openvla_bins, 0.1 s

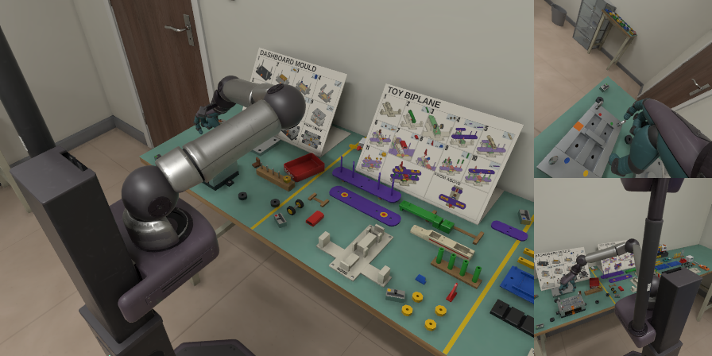R -195 -143 1470, 4 76 65, -78 -38 50, 45, tips 14 6 121, 15 88 122, 6 44 74, -10 40 65, -21 39 59. Base. Camera 941, -8 -77 -63

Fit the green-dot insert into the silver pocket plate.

128 128 128 128 128 128 119 128 128 128 128 128 128 128 128 128 128 128 128 128 128 129 128 128 128
